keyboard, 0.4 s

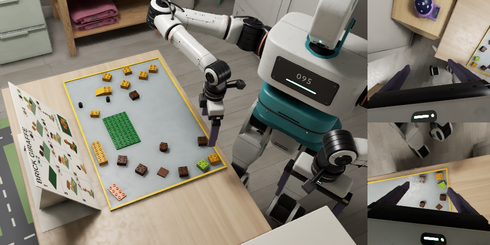R 151 1053 847, 0 100 0, 11 0 -99, 128. L 370 908 482, 0 100 0, -81 0 58, 128. Base. Camera 1193, 5 77 63, 100 -6 0

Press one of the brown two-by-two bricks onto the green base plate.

R> a7 f60 w21 x65
